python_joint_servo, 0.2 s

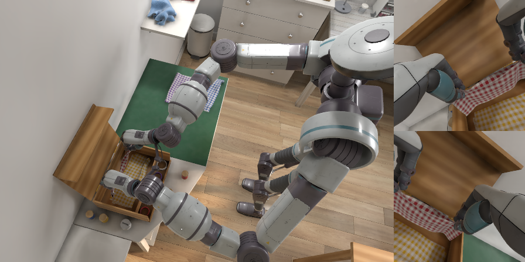R joints 94 -1 -100 76 20 -71 94, 807 282 171, 35 4 -94, 93 5 35, 0, tips 20 43 154, 29 61 154, 6 60 154. L joints 37 48 -13 97 34 -48 20, 799 466 176, 36 1 -93, -93 -2 -36, 0, tips 21 -45 154, 30 -62 155, 6 -60 154. Torso joints 521. Base. Camera 440 741 1328, 7 -49 -87, -95 -29 9
right.servo_j([1.645, -0.016, -1.744, 1.324, 0.349, -1.236, 1.636])
right.gripper.move(0.000)
right.move_thumb(0.020, 0.043, 0.154)
right.move_index(0.029, 0.061, 0.154)
right.move_middle(0.006, 0.060, 0.154)
left.servo_j([0.637, 0.835, -0.220, 1.692, 0.591, -0.846, 0.348])
left.gripper.move(0.000)
left.move_thumb(0.021, -0.045, 0.154)
left.move_index(0.030, -0.062, 0.155)
left.move_middle(0.006, -0.060, 0.154)
torso.move(0.521)
base.move(0.000, 0.000, 0.000)

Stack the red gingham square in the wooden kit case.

right.servo_j([1.640, -0.018, -1.747, 1.312, 0.332, -1.225, 1.643])
right.move_thumb(0.022, 0.060, 0.150)
right.move_index(0.029, 0.053, 0.151)
right.move_middle(0.006, 0.059, 0.153)
left.servo_j([0.632, 0.826, -0.217, 1.682, 0.580, -0.819, 0.346])
left.move_thumb(0.022, -0.057, 0.151)
left.move_index(0.029, -0.055, 0.153)
left.move_middle(0.006, -0.058, 0.153)
